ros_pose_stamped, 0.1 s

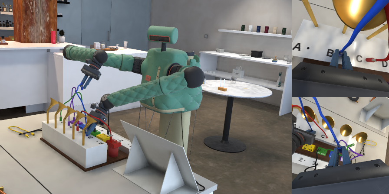R 769 45 356, 56 0 -83, 48 -81 33, 12. L 852 232 140, 64 -1 -77, 0 -100 1, 12. Base. Camera 1754 1642 780, -66 -71 -25, -74 67 6
right_pose: {position: {x: 0.7686, y: 0.0452, z: 0.3565}, orientation: {x: 0.910, y: 0.290, z: 0.281, w: 0.090}}
right_gripper: {position: 0.0122}
left_pose: {position: {x: 0.8519, y: 0.2316, z: 0.1400}, orientation: {x: 0.941, y: 0.001, z: 0.339, w: 0.003}}
left_gripper: {position: 0.0118}
base: {forward: 0.0000, left: 0.0000, turn_left: 0.000}

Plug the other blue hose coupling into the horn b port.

right_pose: {position: {x: 0.7687, y: 0.0453, z: 0.3565}, orientation: {x: 0.910, y: 0.290, z: 0.281, w: 0.090}}
right_gripper: {position: 0.0000}
left_pose: {position: {x: 0.8517, y: 0.2323, z: 0.1401}, orientation: {x: 0.941, y: 0.001, z: 0.338, w: 0.003}}
left_gripper: {position: 0.0228}
base: {forward: 0.0000, left: -0.0001, turn_left: 0.000}
